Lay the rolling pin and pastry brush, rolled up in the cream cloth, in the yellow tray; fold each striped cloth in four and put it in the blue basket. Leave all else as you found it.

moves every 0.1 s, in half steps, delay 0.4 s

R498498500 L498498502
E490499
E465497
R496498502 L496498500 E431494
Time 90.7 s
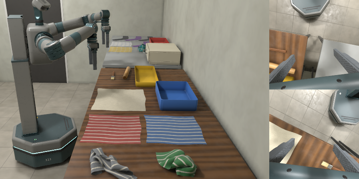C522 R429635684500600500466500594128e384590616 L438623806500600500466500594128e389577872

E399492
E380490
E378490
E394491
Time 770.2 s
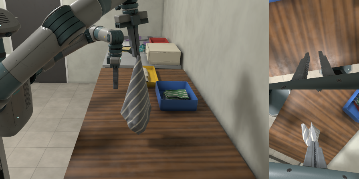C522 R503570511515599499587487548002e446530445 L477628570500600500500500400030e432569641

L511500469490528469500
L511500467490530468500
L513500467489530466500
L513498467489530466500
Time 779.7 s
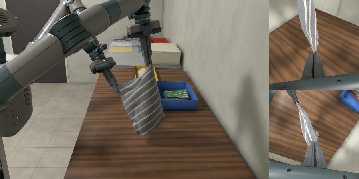C522 R517579506518598499592484537002e452537445 L482617531552575460439500421002e409519618

R521522514501508497500 L475470487512472526500e531500473
R519520515503508497500 L475468487512470526500e537502472
R520524517503508497500 L476468484510470526500e541506470
R519528519 L478468484509470529500e547510470
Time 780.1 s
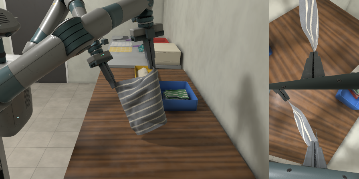C522 R521582509519598499593483534002e453539449 L479612531546585475454499411002e409515612

R519536521502506499500 L483470480507472529500e553514469
R519540526502506499500 L485472478507472529500e557518467
R519544528502508499500 L488472474505472528500e558520465
R519546528 L487472473505472528500e552516458
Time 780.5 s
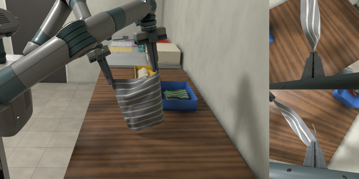C522 R525586511520598500594481529002e455542452 L475607529536593488469500405002e414516607

R515540522502506499500 L490476476503474524500
R512532519 L491480478504478520500
R508520512 L493486485502486514500
hold
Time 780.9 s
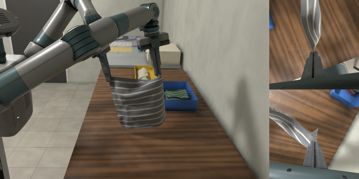C522 R529593516519598500595481526002e457547457 L473603525521598496485500401002e423518601

R498502501
hold
hold
hold
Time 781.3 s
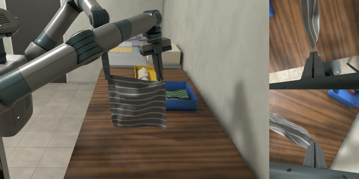C522 R531599519519598500595481524002e458550461 L472600522510599500496501400002e426518596

hold
hold
hold
hold
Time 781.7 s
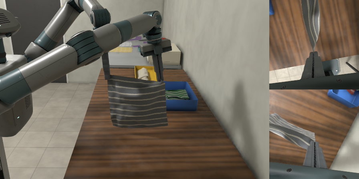C522 R531599519520598500595481524002e458550460 L472599522510600500497500400002e426518596

hold
hold
hold
hold
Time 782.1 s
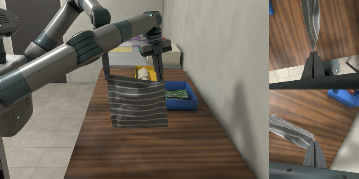C522 R531599519520598500595481524002e458550460 L472599522510600500497500400002e426518596

hold
hold
hold
hold
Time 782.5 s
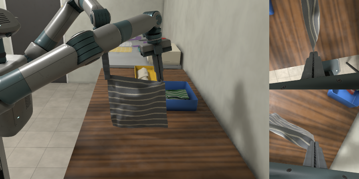C522 R531599519520598500595481524002e458550460 L472599522510600500497500400002e426518596

hold
hold
hold
hold
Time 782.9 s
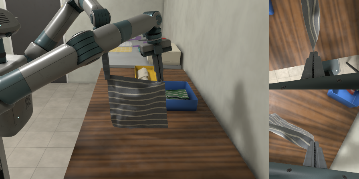C522 R531599519520598500595481524002e458550460 L472599522510600500497500400002e426518596

hold
R498508501500504500500 L497502499
R499520504500506500500 L497506497
R501536510500508500500 L495512497499498498500
R502546512502510499500 L497516497
R501554510503512501500 L496520495
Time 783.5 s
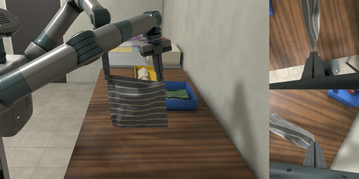C522 R531599519520598500595481523002e458550460 L472600522510600500497500400002e426518596

R501554504503512501500 L496526493
R500554492e512522492 L495532483e515504483
R498550480501504502500 L496538474e519502473
R497542465501502504500 L496536461
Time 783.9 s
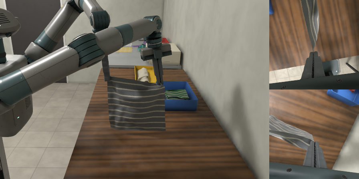C522 R532606521519598499597481518002e460553461 L471602522510599500498500400002e427519597

R496534453 L496534453
R496530447501500504500 L496530449
R496528447 L498528446
R498528446501500504500 L498528446e525504446
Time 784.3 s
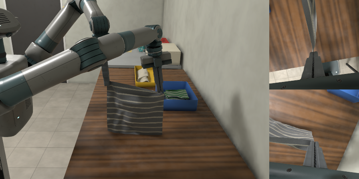C522 R532615519518598499597482515002e461555458 L471608519510599500498500400002e429519593

R496530447 L496530447
R496532449 L496532449499500498500
R497534451499500503500 L497534451
R498534453 L498534453
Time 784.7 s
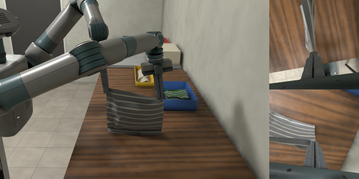C522 R532620511516599500598484515002e463556448 L471613510510599500498500400002e433520585

R496536453 L498536454e524512449
R496536453 L498536454
R496536453501500502500 L498536453
R498534453 L498536453
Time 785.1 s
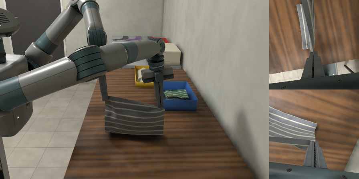C522 R531626503515599500598486515002e464558440 L470619502511599500497500400002e436521577

R498536453 L496536453
R498536454 L498536454e521518447
R496536453501502502500 L498534453e519518446
R496534453 L496536453e518518444
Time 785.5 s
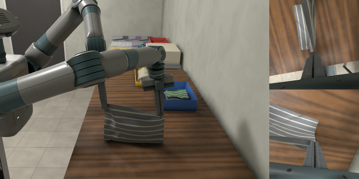C522 R531632495514599500598486515002e464561432 L470625494511599500498500400002e439522568

R496534453 L496536455e519522448
R498530461499500503500 L498530461e517520455
R499524469 L499524469
L496514482
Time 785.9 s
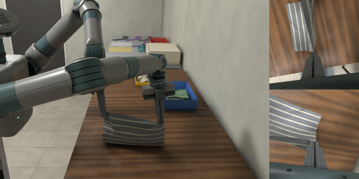C522 R531638487513599500598487514002e464564425 L470631487511599500497500400002e442525559

R498504492
L497500499
hold
hold
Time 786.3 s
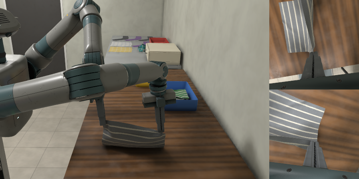C522 R531643481512599499598488514002e464566420 L470636481511599500497500400002e444527553

hold
hold
L499498503
R499498504 L497498505
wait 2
L499498503
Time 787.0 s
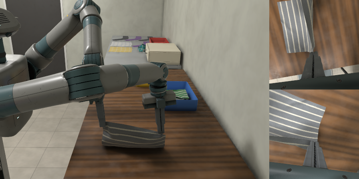C522 R531643481512599499598488514002e464566420 L470636480511599500497500400002e444527552

hold
hold
R497502509 L499502509498500501500
R498506520501502504500 L498506520494500500500
R498512532502504506500 L498514534490500501500
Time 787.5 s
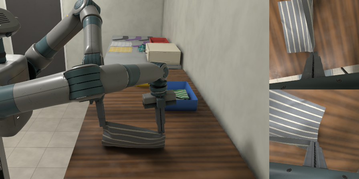C522 R531643481512599499598488514002e465566421 L470636481511599500497500400002e444527553

R499516542500506508500 L499518544487500500500e509508562
R499522549500506508500 L499524549486500502500e510512566
R500522546500506506500 L498526547485500500500
R499526542501506504500 L499532542485500500500
R499526538501508502500 L498536540487500500500
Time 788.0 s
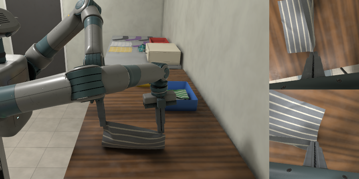C522 R531645485509600500599491513002e466568425 L470638485511599495497496400002e445528559

R499528538502508499500 L499540536487500500500
R499528536502508499500 L497540537488498502500
R499530536 L499540536487498500500
R499528536500506500500 L499540538487500500500e524550570
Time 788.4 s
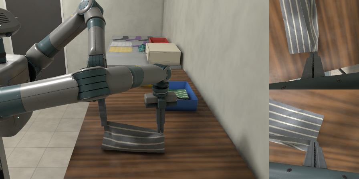C522 R531650493506600500599494509002e468572432 L471644492510599487497488401002e446530570

R499526538500506500500 L497540539487500500500e530564581
R499526538500506500500 L499540538487500500500e531576587
R499528538500506500500 L499540538487500500500e523568581
R499528536500506500500 L499540536487500500500e518570578
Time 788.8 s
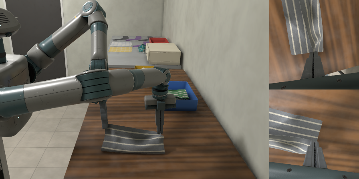C522 R532655499506600500600494505002e469575437 L471650498510598480498481402002e449534578

R498526534501506497500 L499540536487500500500e515574579
R498526534501506497500 L499540536489500499500e512574578
R499530536502506499500 L499540536490500501500e508574577
R499532536 L499538536492500500500e504578574
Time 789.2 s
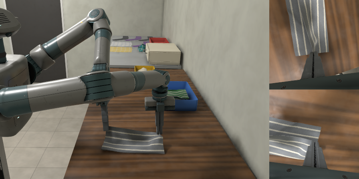C522 R532660505505600500600495502002e470578444 L471657505510596473497473404002e453545592

R499530532500504500500 L498534532494500500500e502566560
R498526526 L498528526
R497516516 L498516515
hold
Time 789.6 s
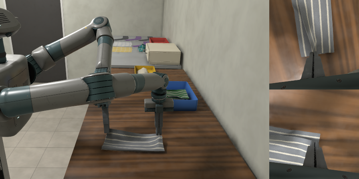C522 R532665511505600500600495499002e471582450 L471664511509594468498468405002e454556604

hold
hold
hold
hold
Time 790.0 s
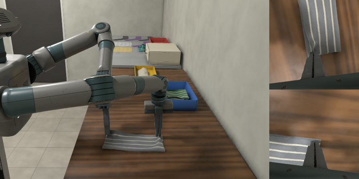C522 R532668515506600500600494498002e471585453 L471668514510594466497466406002e454562610

R499498496
L499498496
hold
hold
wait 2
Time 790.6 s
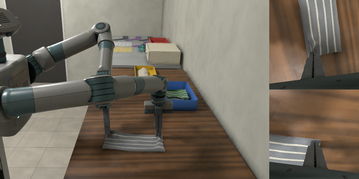C522 R532668515506600500600494498002e471585453 L471668515510594466497466406002e454562610

R501496497500500500516 L498496501500500500516
R503494497 L497492505503500501500
R511492496499502498500 L498490513506500500500
R516492499501502496500 L498490520511500501500
R520492498500502494500 L497492524513500500500
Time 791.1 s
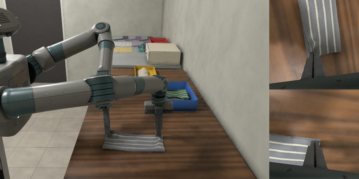C522 R533668514506600500600494498003e471585453 L471668514510594466497466406002e454562610

R520492498500500494500 L497494524513500500500
R518488498500500492500 L499492523512500498500
R516484497 L498488521510500499500
R510480499500500494500 L499482517508500500500
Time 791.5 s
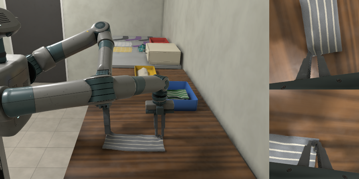C522 R535667514507600500600493497018e471585455 L471667517509595469498470405018e453560610

R508478498500500494500 L498480515506500500500
R504480499 L497482511
R503484497501500496500 L499484509504500499500
R501490497 L497490505
